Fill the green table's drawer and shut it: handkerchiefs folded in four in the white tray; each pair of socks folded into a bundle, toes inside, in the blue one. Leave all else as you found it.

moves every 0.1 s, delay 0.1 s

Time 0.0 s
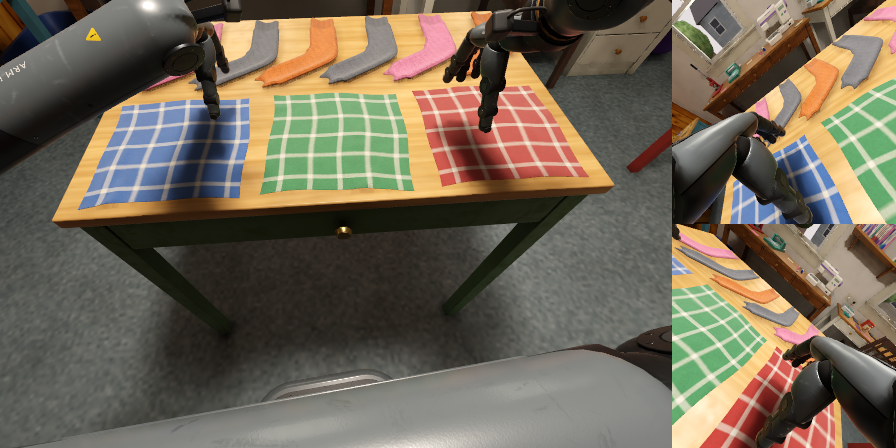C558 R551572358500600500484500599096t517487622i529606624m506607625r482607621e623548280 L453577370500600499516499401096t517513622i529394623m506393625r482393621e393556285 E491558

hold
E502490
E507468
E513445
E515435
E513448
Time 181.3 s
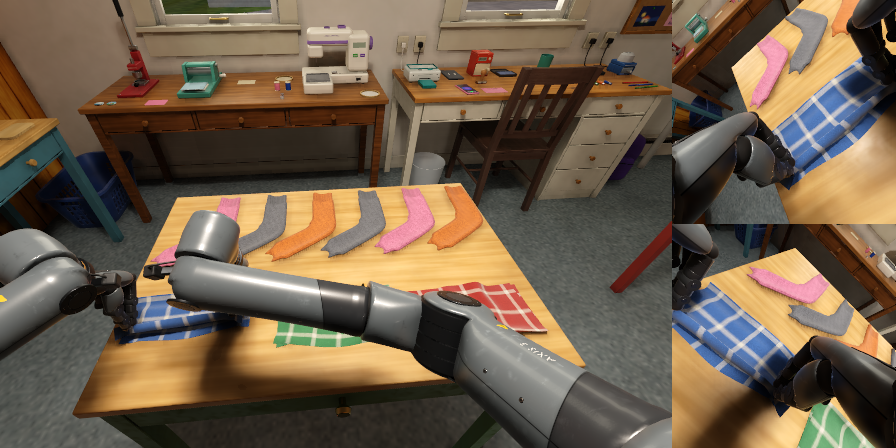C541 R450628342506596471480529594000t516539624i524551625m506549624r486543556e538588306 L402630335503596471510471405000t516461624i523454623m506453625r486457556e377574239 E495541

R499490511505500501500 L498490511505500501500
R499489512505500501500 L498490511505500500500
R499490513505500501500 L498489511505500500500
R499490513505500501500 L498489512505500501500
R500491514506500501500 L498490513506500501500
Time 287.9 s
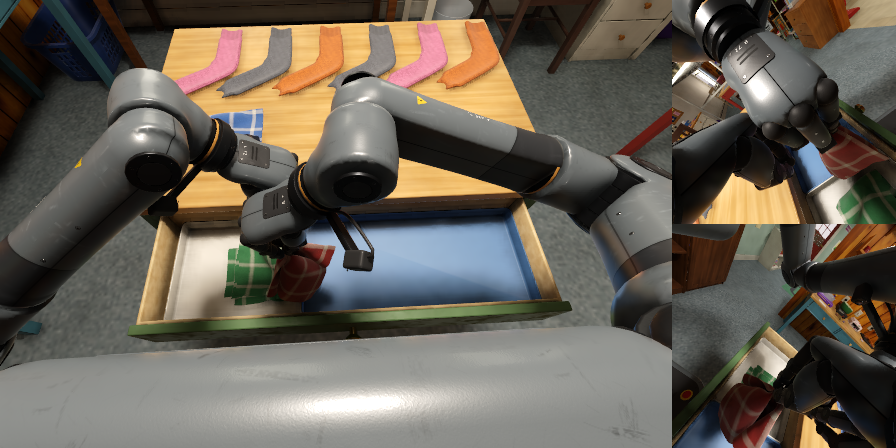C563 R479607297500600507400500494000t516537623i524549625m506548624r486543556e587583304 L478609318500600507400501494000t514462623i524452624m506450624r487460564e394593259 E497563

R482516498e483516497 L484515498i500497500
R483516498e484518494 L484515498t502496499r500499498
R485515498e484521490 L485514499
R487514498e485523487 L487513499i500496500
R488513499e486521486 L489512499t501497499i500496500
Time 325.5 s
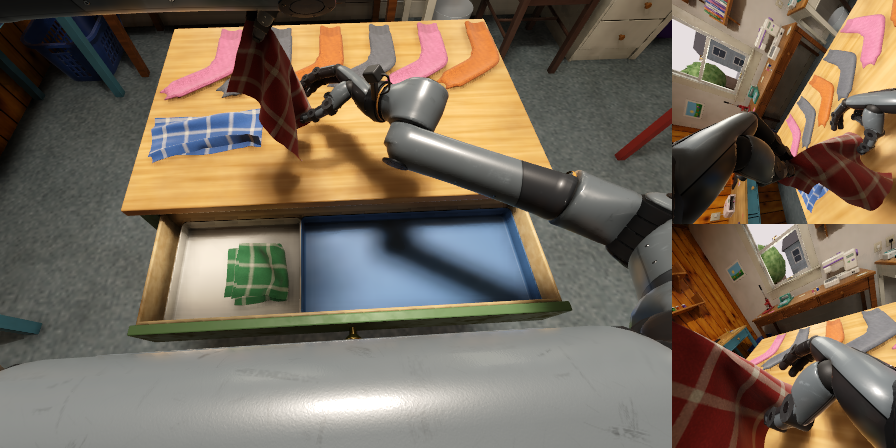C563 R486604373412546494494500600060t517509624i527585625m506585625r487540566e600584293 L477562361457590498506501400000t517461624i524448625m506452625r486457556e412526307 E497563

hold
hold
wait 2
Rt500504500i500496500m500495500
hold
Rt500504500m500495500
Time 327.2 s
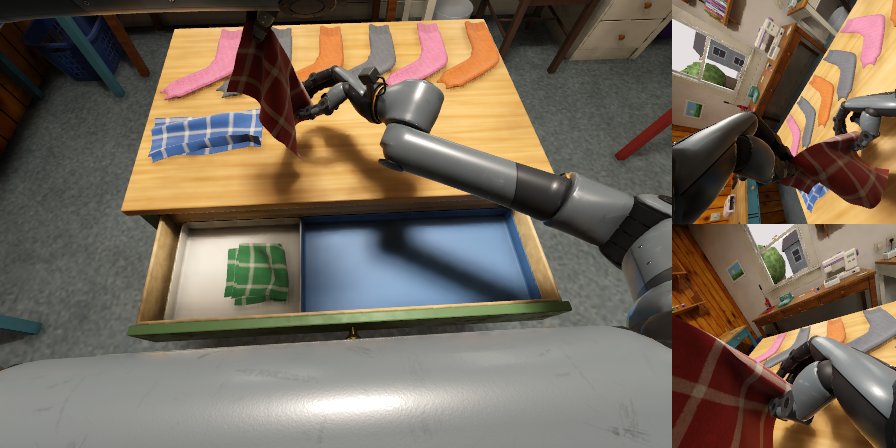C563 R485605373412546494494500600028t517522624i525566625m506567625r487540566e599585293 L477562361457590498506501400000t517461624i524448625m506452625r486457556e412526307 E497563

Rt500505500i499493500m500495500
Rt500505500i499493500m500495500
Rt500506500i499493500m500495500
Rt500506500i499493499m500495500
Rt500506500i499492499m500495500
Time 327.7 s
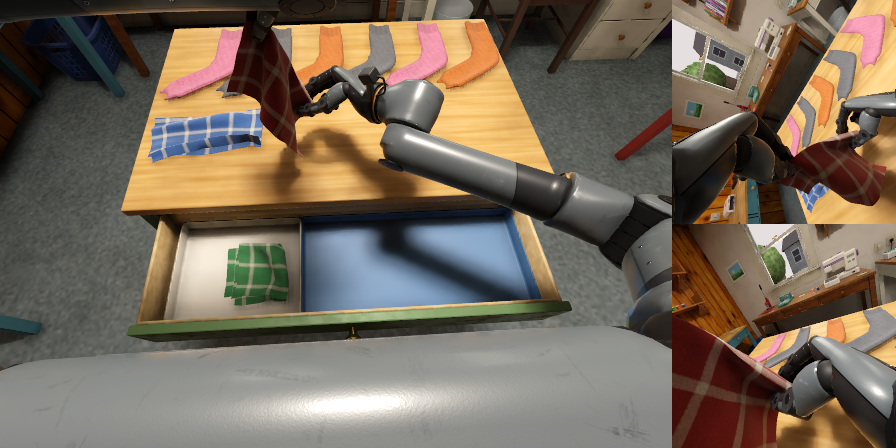C563 R485605373412546494494500600009t517531624i524555625m506559625r487540566e599585293 L477562361457590498506501400000t517461624i524448625m506452625r486457556e412526307 E497563

Rt500506500i499493499m500495500
Rt500506500m500495500
Rt500506500m500494500
Rt500508499m500494500
Rm500494499
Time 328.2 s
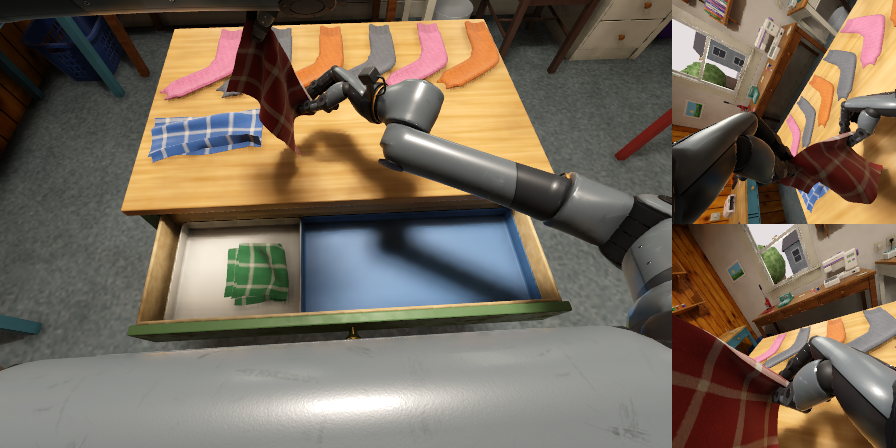C563 R485605373412546494494500600000t517536625i524551625m506551625r487540566e599585293 L477562361457590498506501400000t517461624i524448625m506452625r486457556e412526307 E497563

Rt501513496i499493497m500495497r500500499
Rt502522492i499488495m500492495r500500497
Rt504529488i499485493m500489493
Rt504529488r500500497
Rr500500497
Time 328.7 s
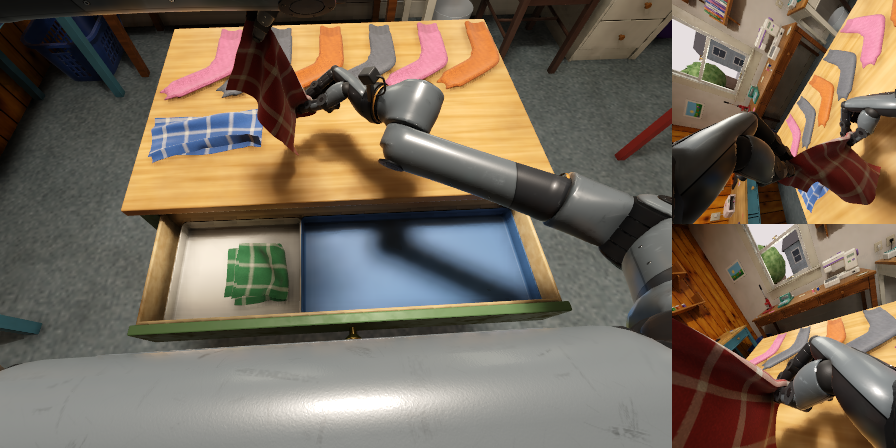C563 R485605373412546494494500600000t516537625i524549624m506549624r487540563e599585293 L477562361457590498506501400000t517461624i524448625m506452625r486457556e412526307 E497563

hold
Rr500500497
hold
Rr500501497
hold
Rr500501498
Rr500501498
Rr500501499
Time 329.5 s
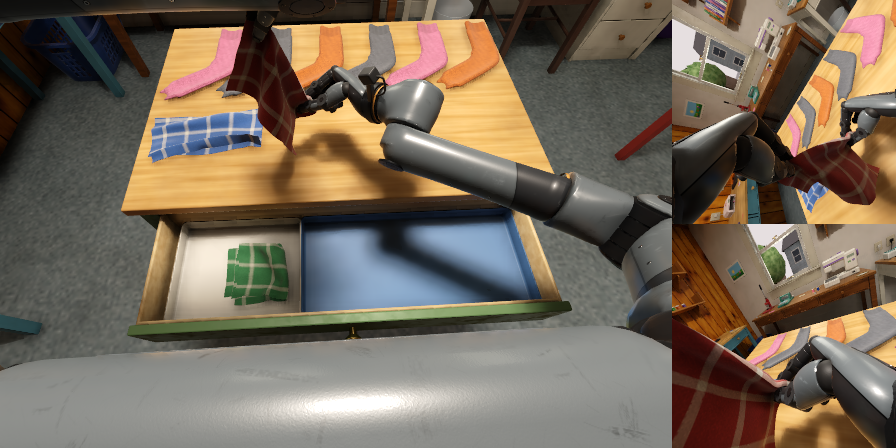C563 R485605373412546494494500600000t515537624i524549624m506549624r487541558e599585293 L477562361457590498506501400000t517461624i524448625m506452625r486457556e412526307 E497563

Rr500501499
R501500499500501499500 L500500500500500499500
R506499499500501497500 L500500499e499495498
R510498499500500496500 L500501499500500498500e498493497
R513497498500499494500 L501501499500500497500e498494497
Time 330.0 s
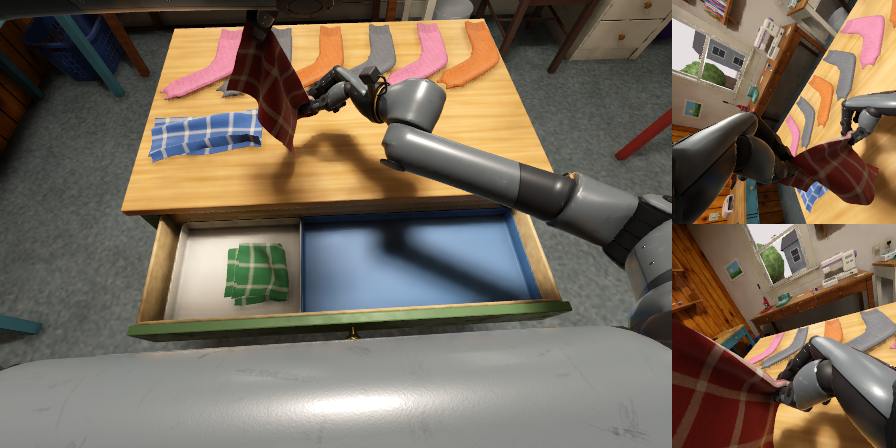C563 R487605372413549495495500600000t515537624i524549624m506549624r486543556e600584293 L477562361458591498506500400000t517461624i524448625m506452625r486457556e412525306 E497563

R515497498500500493500 L501502498e497495497
R516497498500500493500 L500503498500500497500e497498497
R517496498501500492500 L500503499500499497500
R517495497501499491500 L501503499500500497500
R517495496500499491500 L502504498500500496500
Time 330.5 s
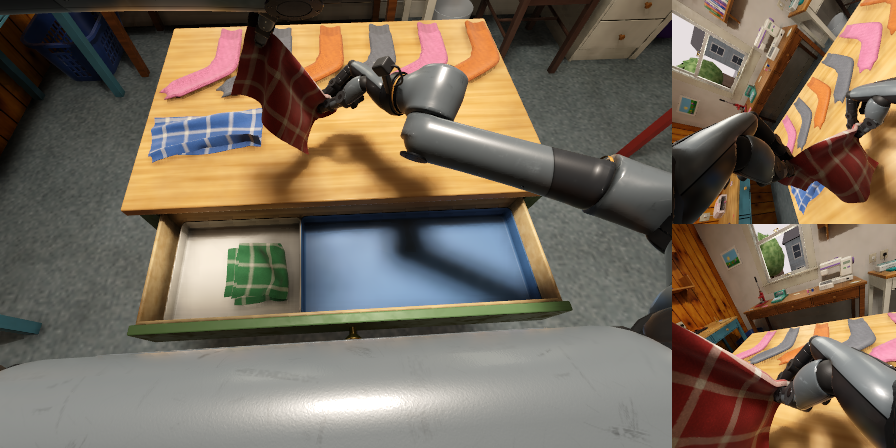C563 R497603371421561495494500600000t515537624i524549624m506549624r486543556e608573293 L477563360464593498506500400000t517461624i524448625m506452625r486457556e410523305 E497563

R518495496500500491500 L501506498500500496500
R519495497500500490500 L501507498500500496500
R518495496501500489500 L501506498501500496500
R518495496501500489500 L502507498501500496500
R518495495500500489500e508476498 L502508498500500496500
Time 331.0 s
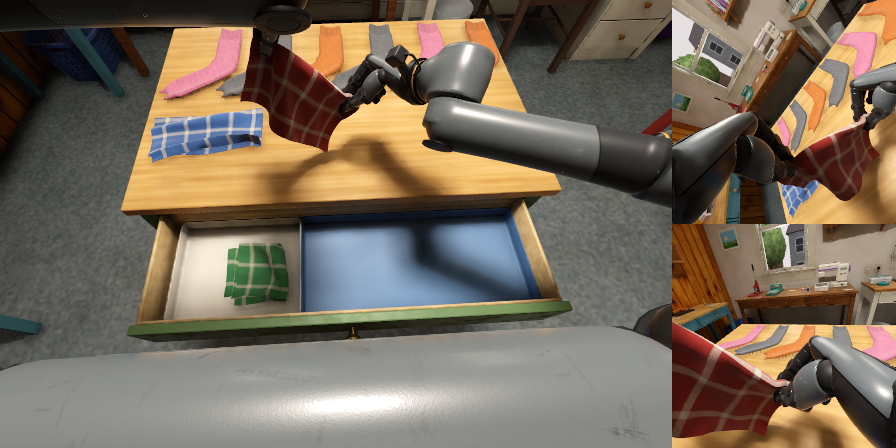C563 R507601369434575497495500600000t515537624i524549624m506549624r486543556e614562292 L478567359471596499506500400000t517461624i524448625m506452625r486457556e407526304 E497563

R517494495500499489500 L503508498500500496500
R516494495500499489500 L503509498500500496500
R516495495500500488500 L503510498500500496500
R515494494501500488500 L504509498500500496500
R514495494501500489500 L504509497500500495500
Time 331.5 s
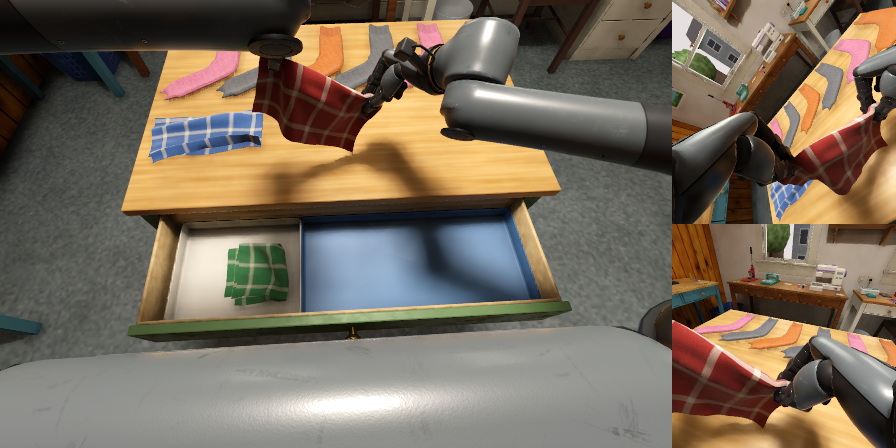C563 R517599367451587497495500600000t515537624i524549624m506549624r486543556e617552291 L480572358478597499506500400000t517461624i524448625m506452625r486457556e405529303 E497563

R513496494500500489500 L504510497501500495500
R511496494500499488500 L503510498501500495500
R511496495500499488500 L503512498500500495500
R510497494500500489500 L503512497500500495500
R510498494501500489500 L503513497500500495500
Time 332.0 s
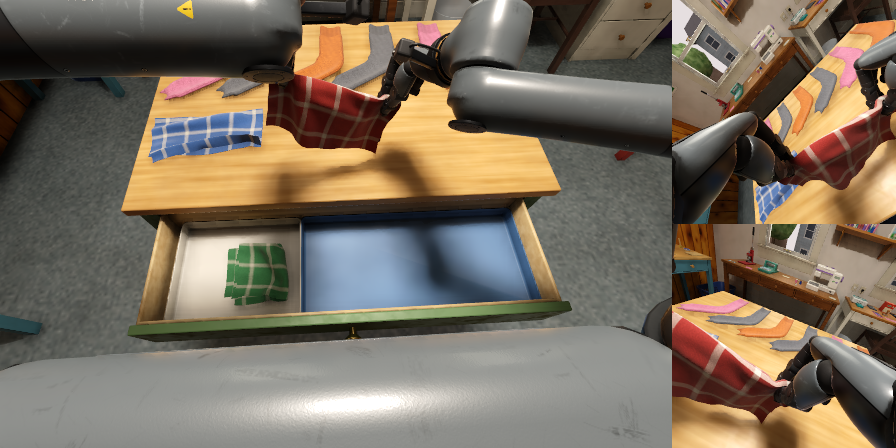C563 R524598364470595498494501600000t515537624i524549624m506549624r486543556e617546290 L483578357487599499506500400000t517461624i524448625m506452625r486457556e403533302 E497563

R510499494501500489500 L504514497500500495500e495513498
R509500494500500489500 L504515498500500495500
R508501494500500490500 L504516498501500495500
R506501494500500490500 L503516498501500495500
R506501494500500491500 L503516497500500495500
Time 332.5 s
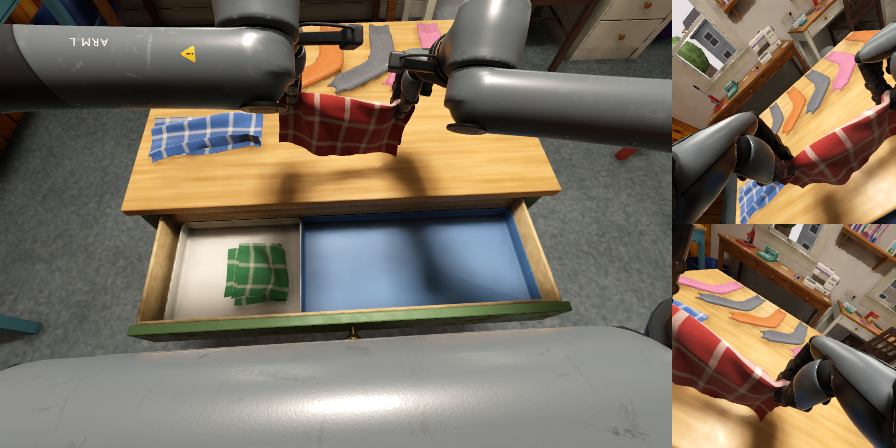C563 R530598360489599499495500600000t515537624i524549624m506549624r486543556e617544291 L485586356496600500506500400000t517461624i524448625m506452625r486457556e401539301 E497563

R505501494501500491500 L503515497500500496500
R505501495501500492500 L502515497500500496500
R504501495500500493500 L503514498500500496500
R503501495500500493500e497497505 L502513498500500497500
R503502495500500493500e497497505 L502511498501500497500
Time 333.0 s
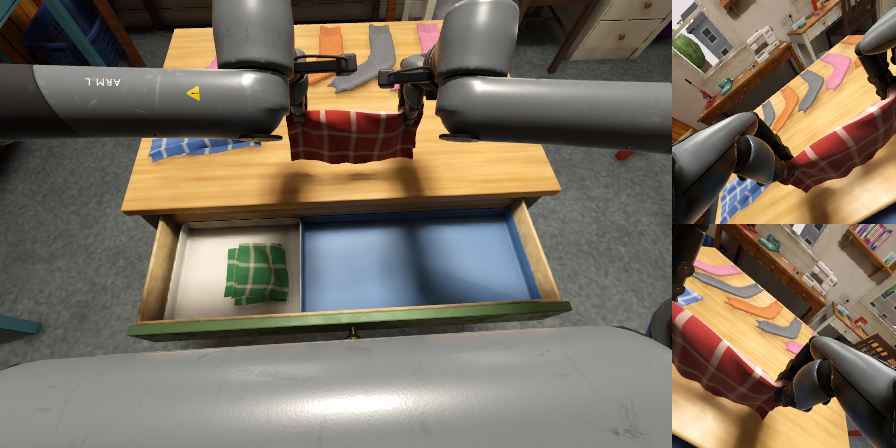C563 R533598358503600500495500600000t515537624i524549624m506549624r486543556e616544293 L487594354503600500506500400000t517461624i524448625m506452625r486457556e399545300 E497563

R502501496500500494500 L502509498
R501501498 L501505499500500499500
hold
hold
L500500500
hold
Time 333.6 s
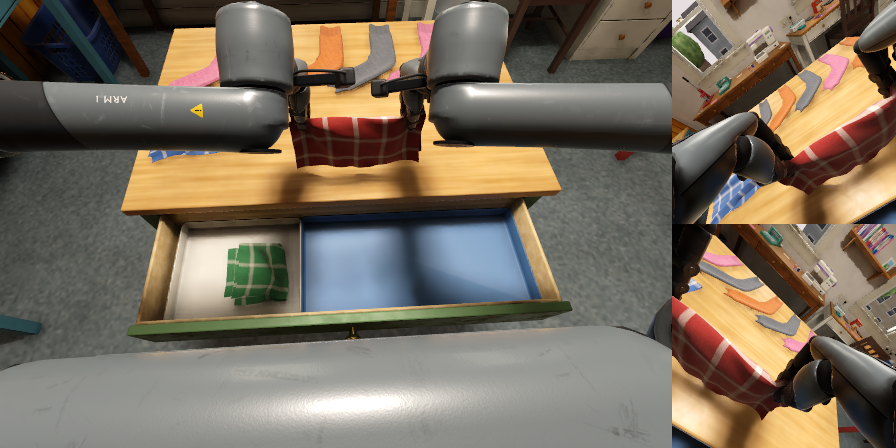C563 R534599357508600500495500600000t515537624i524549624m506549624r486543556e615544294 L487597354505600500506500400000t517461624i524448625m506452625r486457556e399546299 E497563

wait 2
L499500499
R497500497 L496501496
R493501494500500501500 L492502494
R490502492 L490503493
R488502492500500501500 L489504492
R488502493500500502500 L488505493
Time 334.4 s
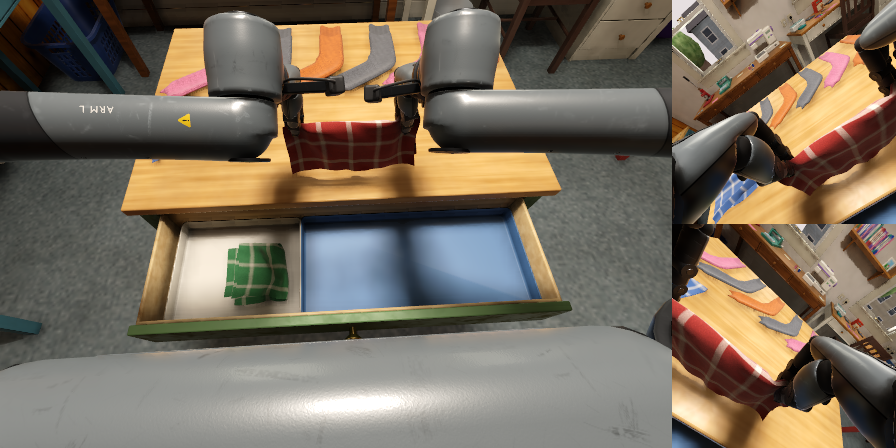C563 R530599354507600500495500600000t515537624i524549624m506549624r486543556e614545296 L483598351505600501506500400000t517461624i524448625m506452625r486457556e395546296 E497563

R489503494 L488505494500500501500
R491504496500500502500 L490505496
R493505497 L492506497499500501500
R495505499499500501500 L495506499
R497505501498500501500 L497506501499499500500
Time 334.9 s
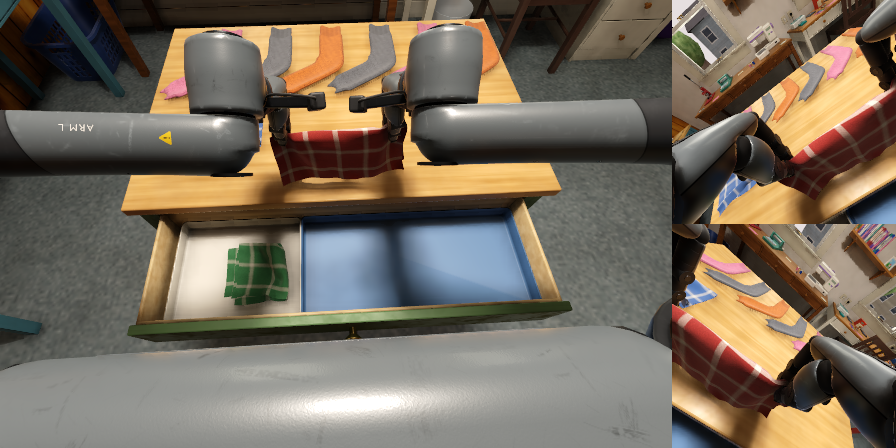C563 R525601352504600500495500600000t515537624i524549624m506549624r486543556e612548298 L478601349504600500506500400000t517461624i524448625m506452625r486457556e392547292 E497563

R499506505498500501500 L499506506498499500500e503498503
R500507509498500501500 L499507510497500500500
R500508514497500500500 L499508514497501500500
R499509517497500500500 L499510517497500500500
R498508519497500500500 L499508520497500499500
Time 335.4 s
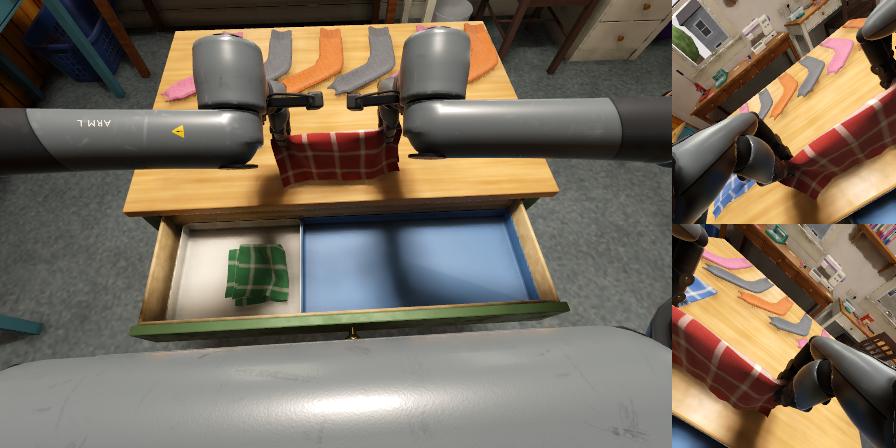C563 R525607358503600495495505600000t515537624i524549624m506549624r486543556e609550300 L478607355503600495506495400000t517461624i524448625m506452625r486457556e394549294 E497563

R499509518497500500500 L499509520497500499500
R499509517497500500500 L499509518497500500500
R499509516497500500500 L499509516497500500500
R499509515497500500500 L499509516497500500500
R500510514497500500500 L499510515497500500500
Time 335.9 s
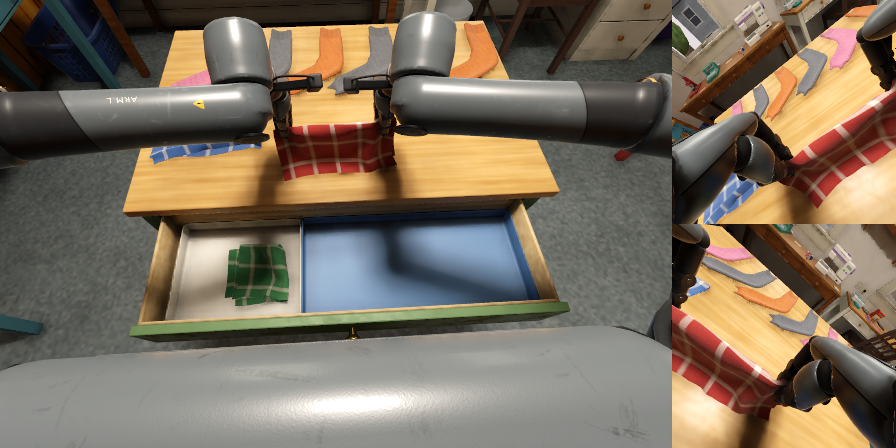C563 R524612367504599489495511599000t515537624i524549624m506549624r486543556e605553304 L477612364504599489506488401000t517461624i524448625m506452625r486457556e398551298 E497563

R499510513496500500500 L499510515497500499500
R499510514497500500500 L499510515497500499500
R499509513497500500500 L499510514497500500500
R500510513497500500500 L499510514497500500500
R499510512497501500500 L499510513497500500500
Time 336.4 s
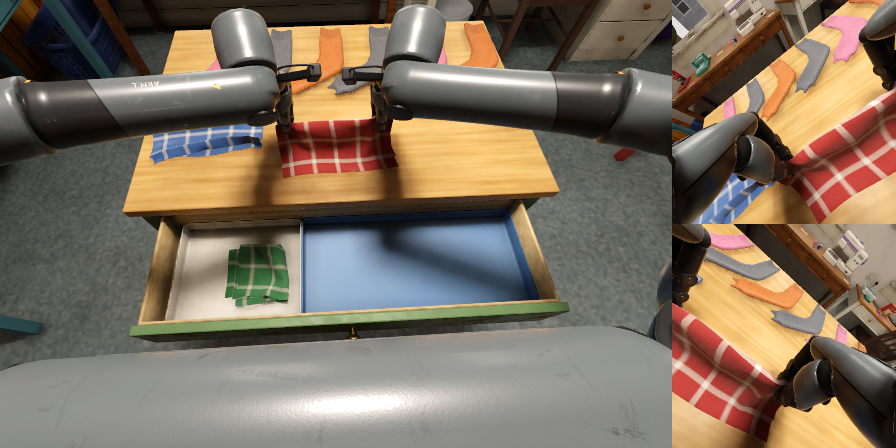C563 R524617373504598483495518598000t515537624i524549624m506549624r486543556e601555307 L477617371504598483505483402000t517461624i524448625m506452625r486457556e401553300 E497563

R499510511497501500500 L499511513497500500500
R499510511496500500500 L499511512496500500500e509501507
R500510510496500500500e490501507 L499510511496500499500e508500508
R500509510496500500500 L500509511496500499500
R499508509496500500500 L500509510496500500500
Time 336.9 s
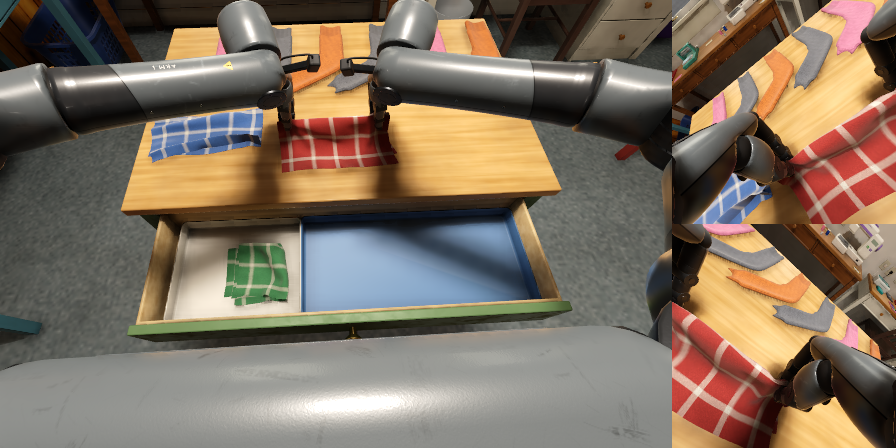C563 R523621379504597475495525597000t515537624i524549624m506549624r486543556e595555312 L476622378505597475505475403000t517461624i524448625m506452625r486457556e407553305 E497563

R499509508496500500500 L500510509496500500500
R500509508497500500500 L499509509497500500500
R500509508497500499500 L499509508497500500500
R499508506497500499500 L500508507497500500500
R500507505497500500500 L499507507497500500500
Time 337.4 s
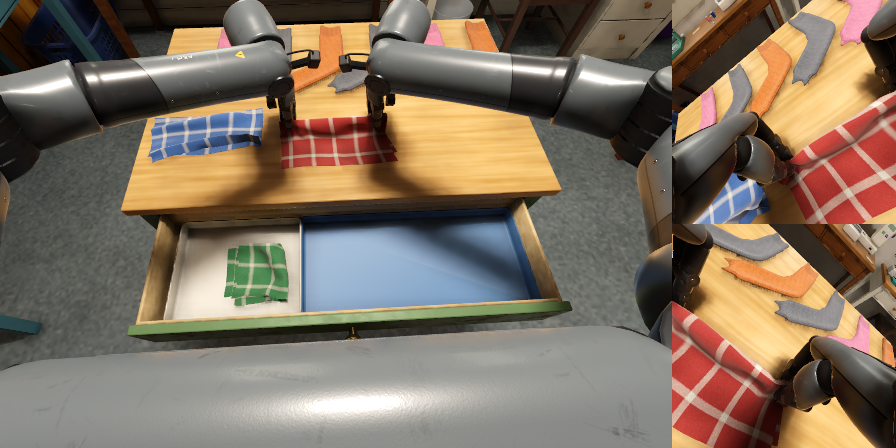C563 R523626383505595469496532595000t515537624i524549624m506549624r486543556e590557314 L476626382505595469505468405000t517461624i524448625m506452625r486457556e412555307 E497563

R500506504498500500500 L500506505
R500504503 L500503503499500500500
L500501501
hold
hold
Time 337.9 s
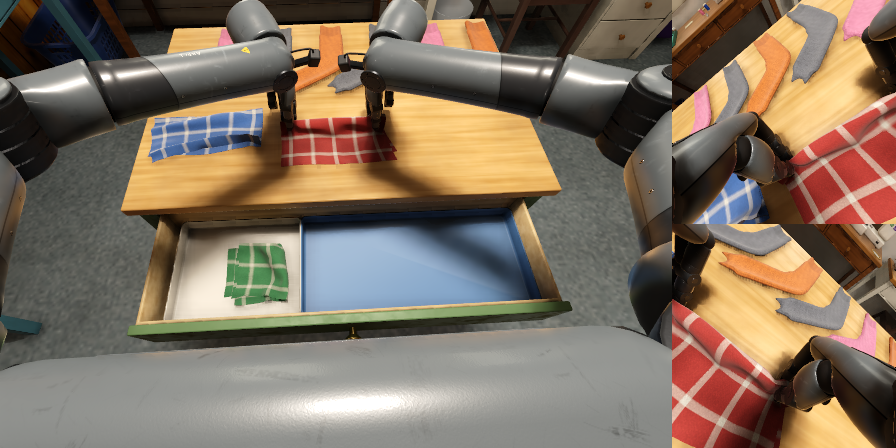C563 R523628385505594466496534594000t515537624i524549624m506549624r486543556e587558315 L476628384505594466505466406000t517461624i524448625m506452625r486457556e415556309 E497563

hold
R500500500499500500500t504524490i499489495m500492495r500500501 L500501500t503476490i499512495m500509493r500500501
R500501501498500500500t503510495i500501499m500503498r500499504 L500501501499500500500t501490495i500501498m500498497r500501504
R500501502498500500500t502494499i501514500m500514500r500497507 L500501502498500500500t500507499i501489500m500485499r500503507
R500501503t501487500i502517500m500517501r500499506 L499501503498500499500t500514500i501485499m500483500r500501506
R500500504499501500500t501484501i502517500m500516502r500500506 L500500504t500517500i501485499m500482500r500500506
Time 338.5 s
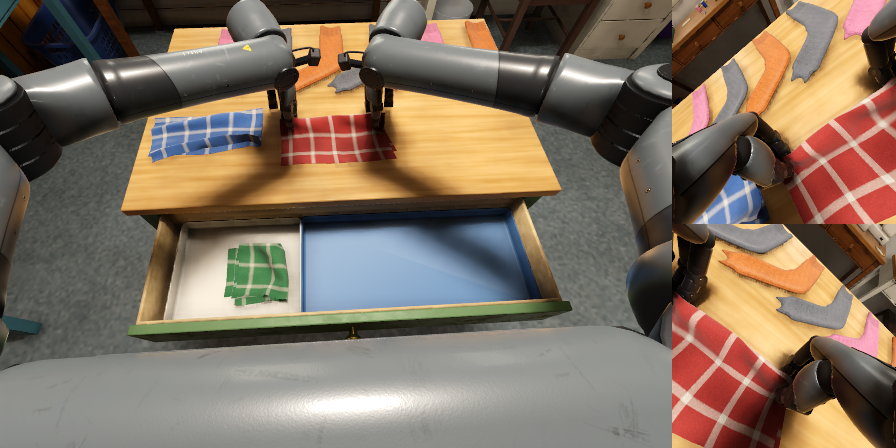C563 R523628385505593464496536593009t517534623i525560625m506561624r487540562e586559316 L476629384506593464505464407009t517465623i525440625m506440624r487460562e416556309 E497563

R499500504498500500500t500490501i501509500m500508501r500500504 L500500504499500500500t500511500i501491499m500491500r500500504
R500500504499500500500t500497500m500502500 L500500504t500504500i500497500m500497500
R500501504i500503501 L500500505
R500501505i500504501 L499500505t500499500m500501500
R500501505 L500500505t500499500i500501500m500501500
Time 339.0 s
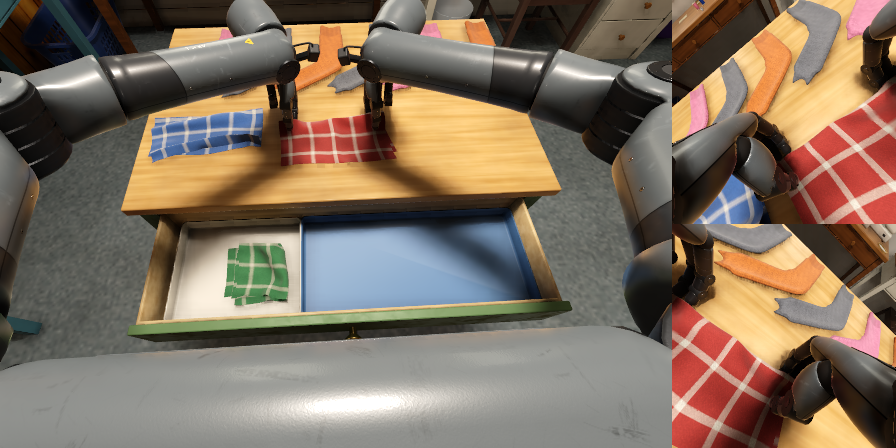C563 R523628388505593463496537593025t517525624i525566624m506568625r487540566e584559317 L476629387506593463505463407028t517475623i526431625m506431624r487460566e418557310 E497563

R500501504 L500500505
R500501504i500505501 L500500504
L500500502
Ri501506501
hold
hold
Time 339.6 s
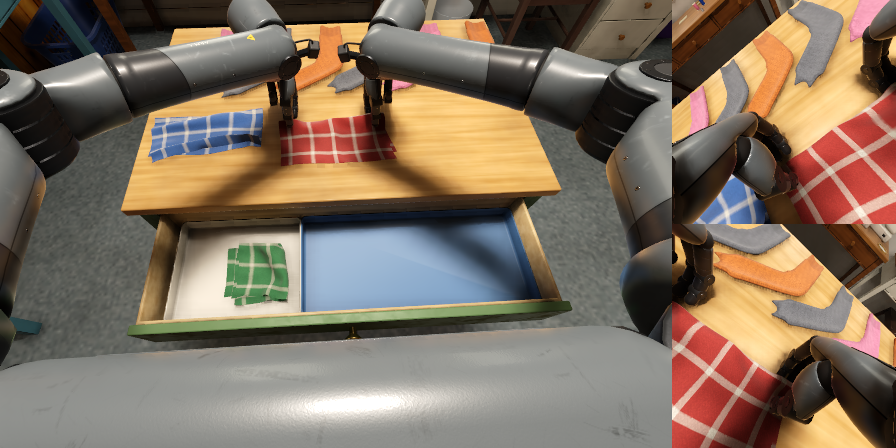C563 R523628389505593463496537593026t517525624i525567624m506568625r487540566e582559317 L476629388506593463505463407026t517475623i525432624m506432624r487460566e420557311 E497563

R500499504502500500500i501506501 L499498504502500500500
R499497508504500500500 L499496508504500500500
R499495509506500500500 L499494509505500500500
R500492508507500500500i500500501 L499492507507500501500
R501490506508500500500i500496500 L500489504508500501500
R500488503508500501500 L501487502508500500500
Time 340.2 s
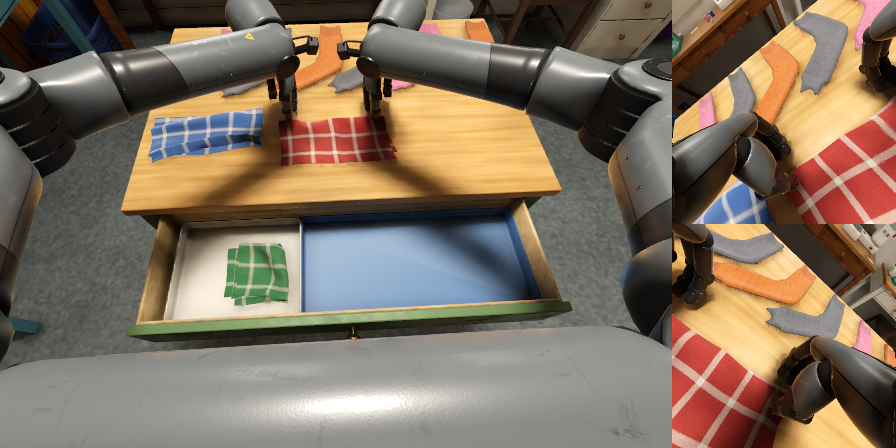C563 R523625393505596472496529596028t517525624i526572626m506568625r487540566e584558317 L475626392505596472505472404026t517475623i525432624m506432624r487460566e418556310 E497563

R500487502508499501500 L500487501508499500500e490492497
R500486502507499500500 L500487500507499500500
R500488501506500500500 L500487500506500500500
R500490500505500500500 L500489499505500500500
R500494500503500500500 L500493499
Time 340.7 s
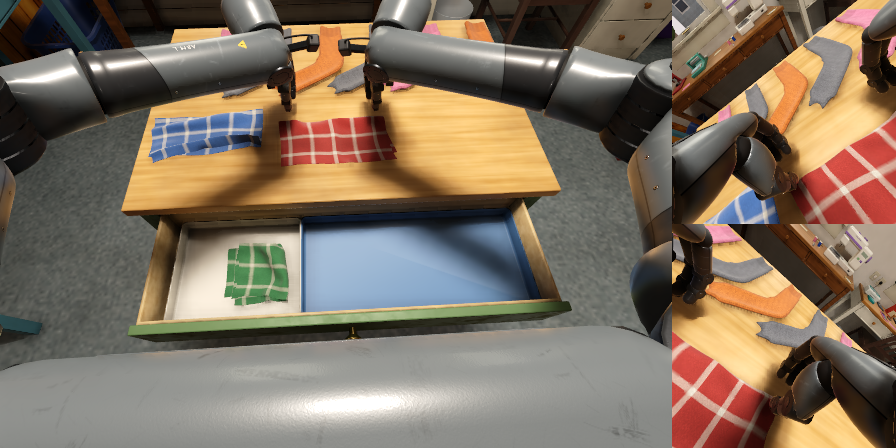C563 R522620395504599484495517598026t517525624i525569625m506568625r487540566e588557315 L476620393505599484505484402026t517475623i525432624m506432624r487460566e414553309 E497563

R500498500
hold
hold
hold
R501499496501497501500t500498500i500502499m500503500 L501500499501504500500
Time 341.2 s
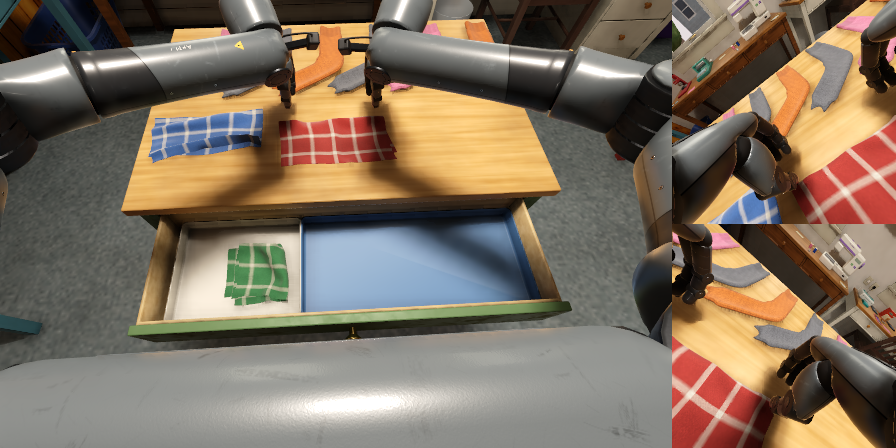C563 R522618395504599486495514599026t517525624i525569625m506568625r487540566e589556315 L476618393505599486506486401026t517475623i525432624m506432624r487460566e413553308 E497563

R502498491502493501500t500495500i500504499m500505500 L502500498502507500500
R502498488502491501500e514496493 L504500497502509500500
R502498487502490501500e515494492 L505500497502510500500
R502498487503488501500 L505500497502511500500
R503499486503487501500 L505501497502513500500
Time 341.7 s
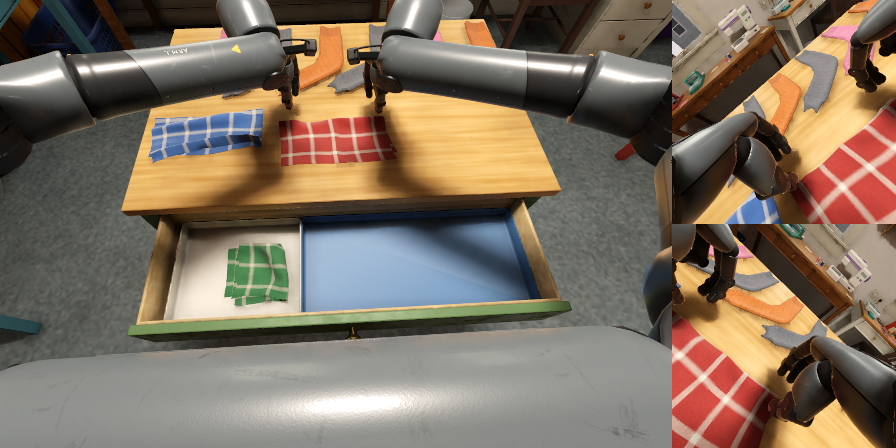C563 R523618390504599490480510598035t517521624i526573624m506573625r487540566e596555311 L477618392503599489491489401026t517475623i525432624m506432624r487460566e411553307 E497563

R503499485503487501500 L506500496502514500500
R502499484503486501500 L506500496502514499500
R502498484503485502500 L507500496502514499500
R502498485504485502500 L507500496503515500500
R503499486504484502500 L508500497503516500500
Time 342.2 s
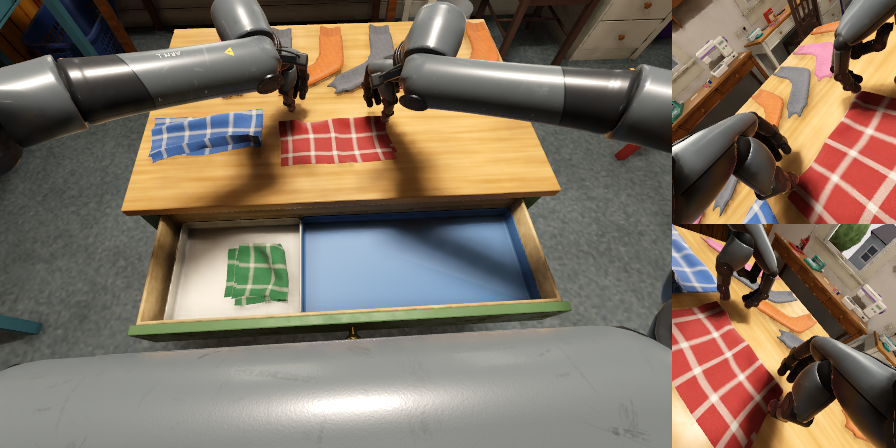C563 R524617382504600497458505591036t517520624i526573624m506573625r487540566e603554306 L480619390501600492468492405026t517475623i525432624m506432624r487460566e409553306 E497563

R503500486504484501500 L508501496503516499500
R502500487503484501500 L509501496503517499500
R501499489503483502500 L508501496503517500500e501494502
R501499491504483502500 L509500497503517500500e502495502
R501500491504483501500 L509500497502517499500e503499502
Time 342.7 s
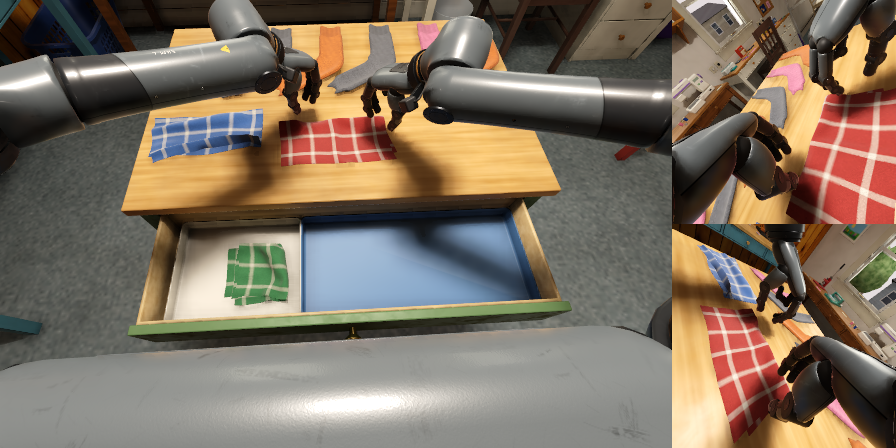C563 R525617375500600505430497571036t517520624i526573624m506573625r487540566e611550299 L485619389499600498438498421026t517475623i525432624m506432624r487460566e409551306 E497563

R498500492503483500500 L509501497501517499500e505500503
R493500492502483499500 L509502497501517499500e506501503
R489501492502483498500 L509502497501517499500e508501505
R487501492502483499500 L509503498501517500500e510504505
R485502492501483499500 L510503498500516500500e512505506
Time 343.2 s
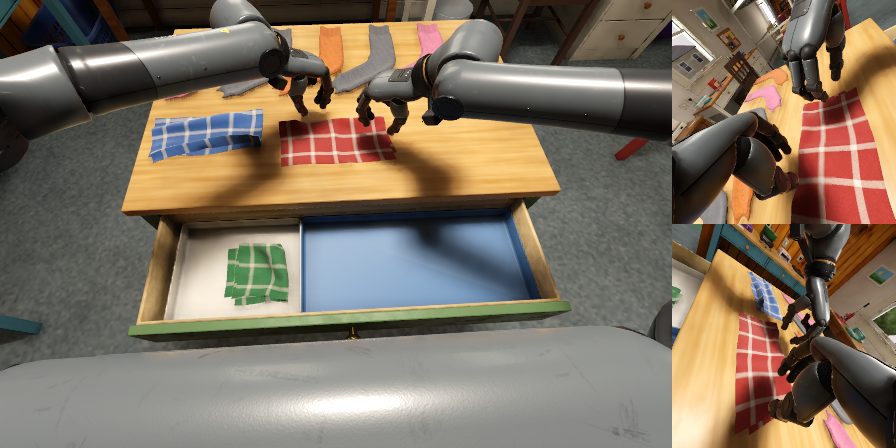C563 R523617371499599510413494548036t517520624i526573624m506573625r487540566e611547299 L490620387501600500418501442026t517475623i525432624m506432624r487460566e411552308 E497563

R482501493502484499500e490496511 L510504498500516500500
R480502492502485499500e489500511 L509504498500516499500
R480501493502485499500e489501511 L509504499500515499500
R480502494501486499500e488504511 L509505499501514500500
R480501495501487499500 L508505499501513500500
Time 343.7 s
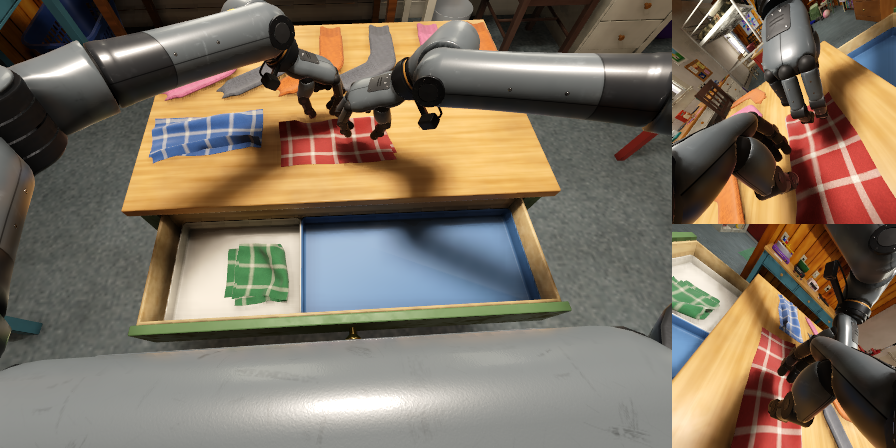C563 R513618367497599513402495517036t517520624i526573624m506573625r487540566e604546306 L495622386502600500404502471026t517475623i525432624m506432624r487460566e420556311 E497563

R481502496502488499500 L508504499500511500500
R483503496502489499500 L507505498500510500500
R484501497501491500500 L507503499500510500500
R486501497501492500500 L505503500500508500500
R492501498 L504501500500505500500
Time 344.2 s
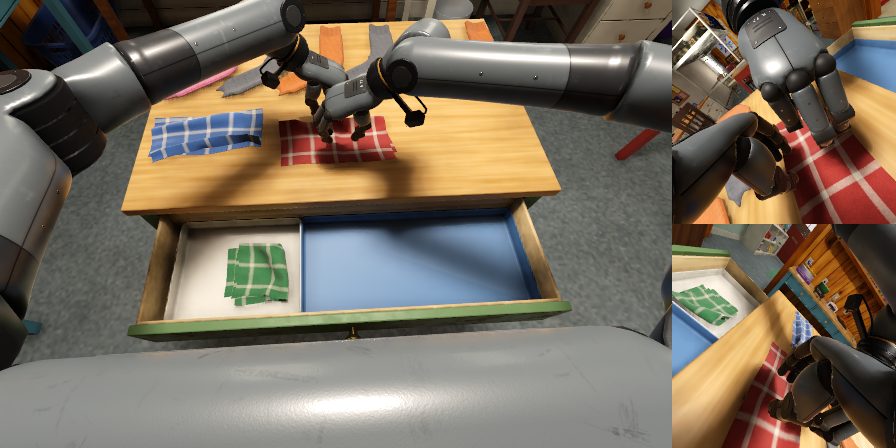C563 R504619365496599515400496498036t517520624i526573624m506573625r487540566e599550310 L499625385502600500401502490026t517475623i525432624m506432624r487460566e426559313 E497563

R497500499500498500500 L501500500
hold
hold
R501500500
hold
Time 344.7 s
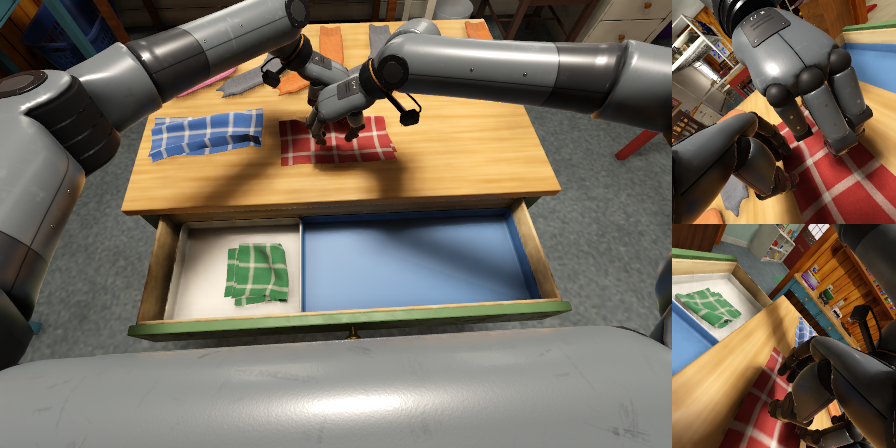C563 R502619364495599515400496493036t517520624i526573624m506573625r487540566e597550311 L500625385502600500400502494026t517475623i525432624m506432624r487460566e429559313 E497563

R501500500
R502500501
hold
hold
hold
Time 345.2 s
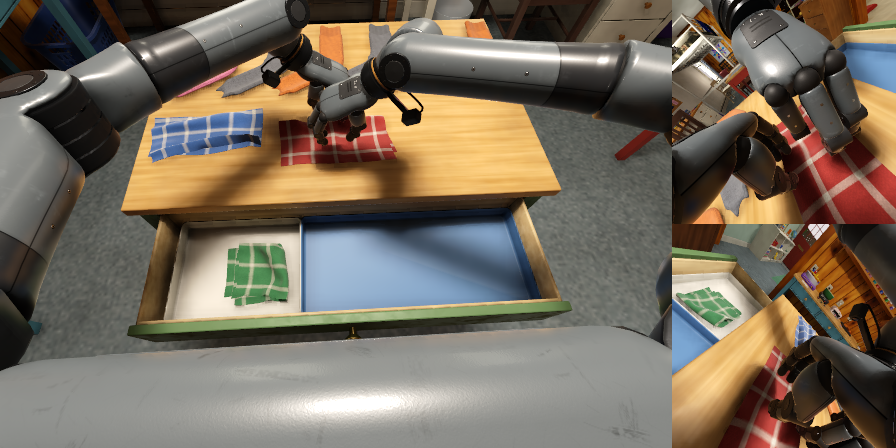C563 R502619365495599515400496494036t517520624i526573624m506573625r487540566e598550310 L500625385502600500400502494026t517475623i525432624m506432624r487460566e429559313 E497563

L500503500
L500506501
L501508501
L502508501
L501509501
L500509502
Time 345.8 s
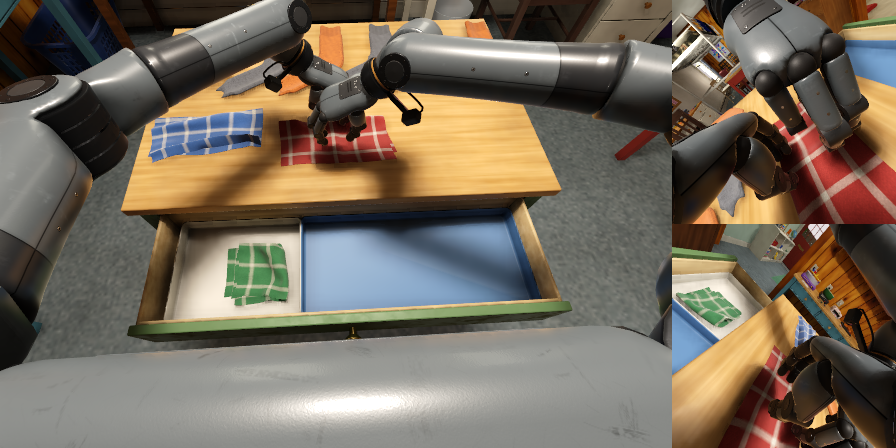C563 R502619365495599515400496494036t517520624i526573624m506573625r487540566e598550310 L500629386502600500400502494026t517475623i525432624m506432624r487460566e431561313 E497563

L501508501
L501506501
L500504501
L500503500
hold
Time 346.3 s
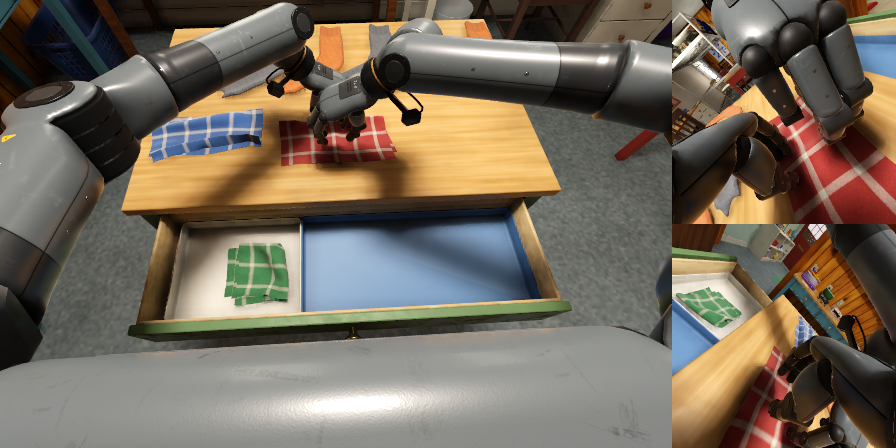C563 R502619365495599515400496494036t517520624i526573624m506573625r487540566e598550311 L501631387502600500400502494026t517475623i525432624m506432624r487460566e433562314 E497563

hold
Lt499498500i500502500m500502500
R500500500 L500503500500500499500t499496500i500504500m500505500
Li500504500
Lt500496500i500504500m500505500
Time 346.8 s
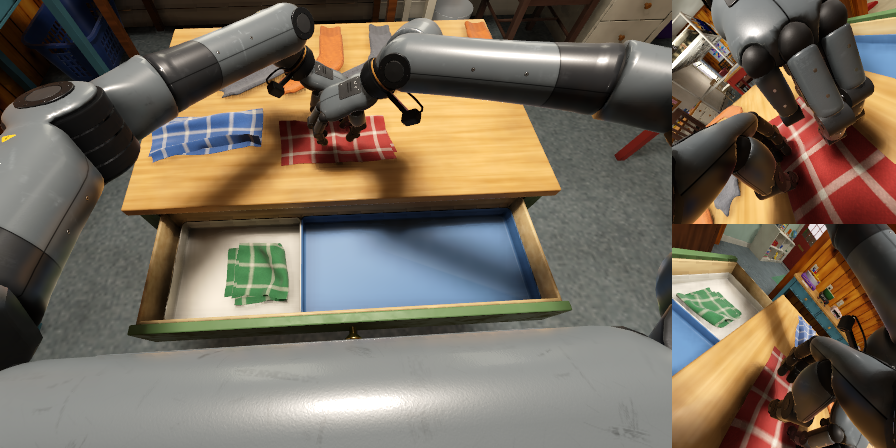C563 R502619365495599515400496494036t517520624i526573624m506573625r487540566e598550311 L501631387502600500400502494021t517473623i525435624m506436624r487460566e432562314 E497563

Lt500496500i500504500m500505500
Lt500495500i500504500m500505500
Lt500495500i500505500m500505500
Lt500494500i500505500m500505500
Lt500494500i500505500m500505500
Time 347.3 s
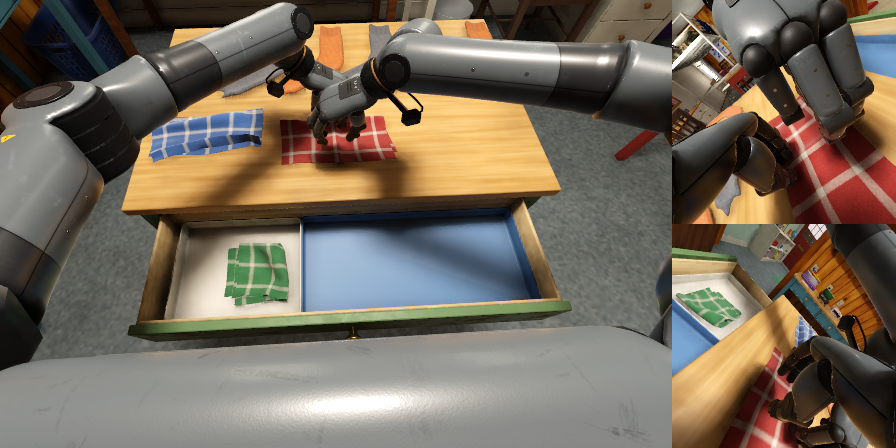C563 R502619365495599515400496494036t517520624i526573624m506573625r487540566e598550311 L501631387502600500400502494011t517470624i525441625m506443625r487460566e432562314 E497563

Lt500493500i500505500m500505500
Lt500492499i500505500m500505500
Lt500492499i499505500m500505500
Lt501491499i499506500m500505500
Lt501495499i499506499
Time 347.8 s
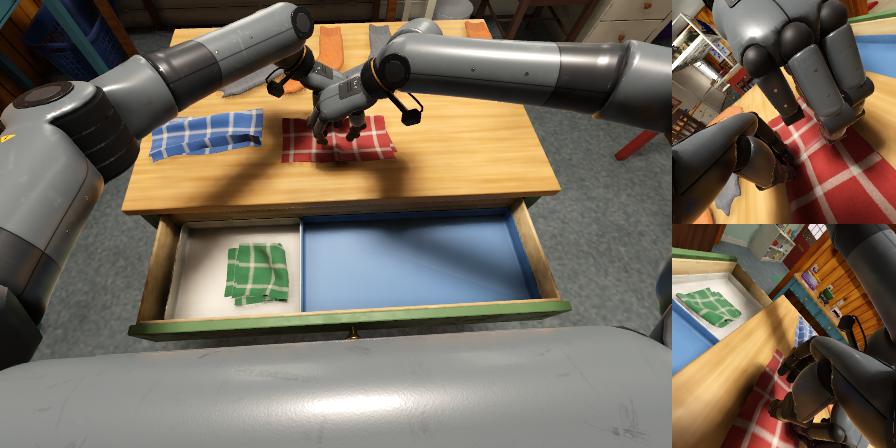C563 R502619365495599515400496494036t517520624i526573624m506573625r487540566e598550311 L501631387503600500400503494000t516464624i524447625m506449625r487460566e432562314 E497563

Lt502488497i500506498m500505498r500500499
Lt503479492i499510496m500510494r500500497
Lt504472489i499512495m500512493
Lt503475489r500500497
Li499512495r500500497
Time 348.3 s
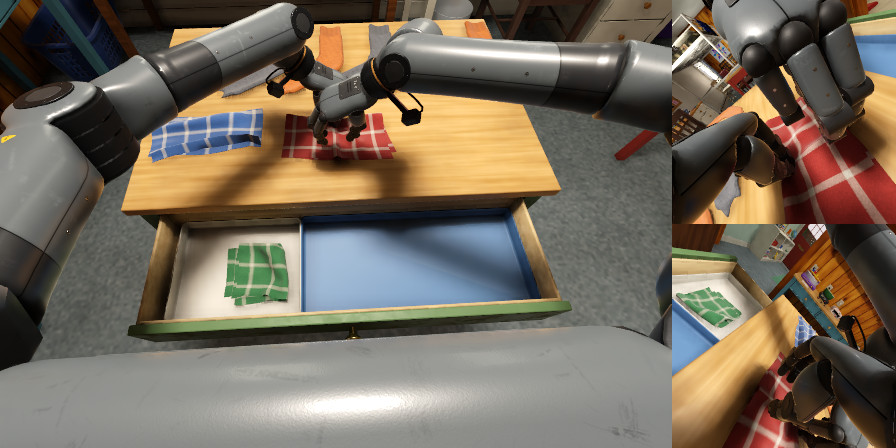C563 R502619365495599515400496494036t517520624i526573624m506573625r487540566e598550311 L501631387503600500400503494000t516458623i524451625m506456623r487460563e432562313 E497563

Lt504477490
Lr500500497
hold
Lr500499497
hold
Lr500499498
